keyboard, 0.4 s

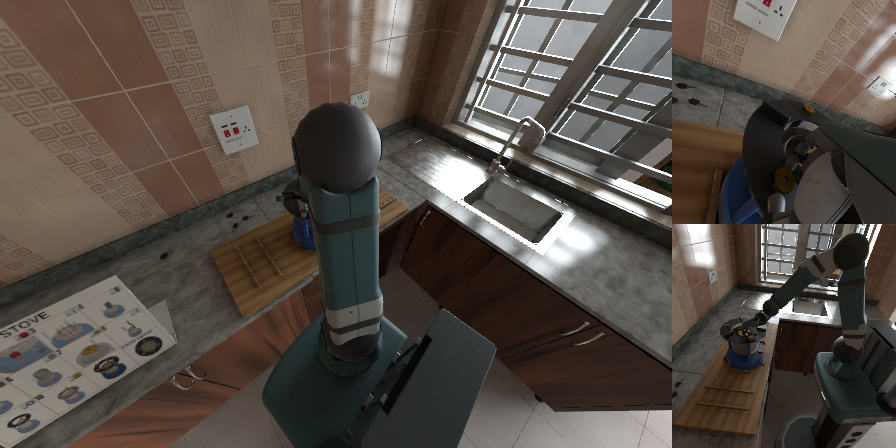R -121 600 572, -16 99 -5, -6 4 100, 19, tips 17 23 106, 17 70 107, 6 44 74. Base. Head -48 50. Camera 852, 0 76 65, 100 0 0

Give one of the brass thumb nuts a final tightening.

> d2 r1 w1 i2 q12 l8 x1 thumb 0 2 -1 index 0 1 0 middle 1 0 1
